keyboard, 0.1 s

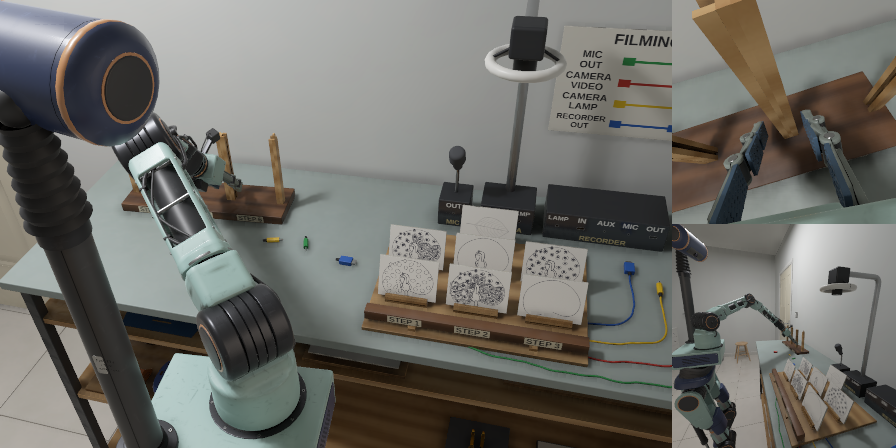R -334 943 1416, 19 74 65, 96 0 -27, 50. Base. Camera 1021, -3 61 79, 100 5 0

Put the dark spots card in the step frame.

> a3 r12 s12 k2 j1 z10
